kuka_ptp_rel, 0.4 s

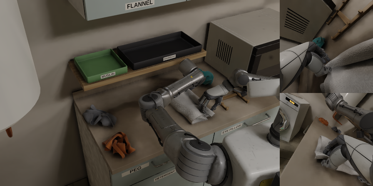R joints 61 54 -59 109 103 -49 -33, 595 -67 30, 0 21 -98, 2 98 21, 25, tips 15 30 135, 25 71 135, 6 71 135, -11 72 131. L joints 74 23 -66 73 57 -56 -3, 799 -40 28, 28 21 -94, -45 89 6, 20, tips 16 -32 134, 25 -68 136, 7 -68 135, -11 -69 131. Torso joints 662. Base. Camera -419 521 996, 78 -18 -61, -23 -97 -1

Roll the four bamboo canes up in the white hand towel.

R: PTP_REL {A1 0.43, A2 0.57, A3 -0.27, A4 -0.29, A5 0.14, A6 -1.36, A7 0.12}
R: GRIP(26.1)
L: PTP_REL {A1 0.07, A2 -0.57, A3 0.11, A4 -0.72, A5 0.06, A6 0.39, A7 -0.07}
L: GRIP(23.1)
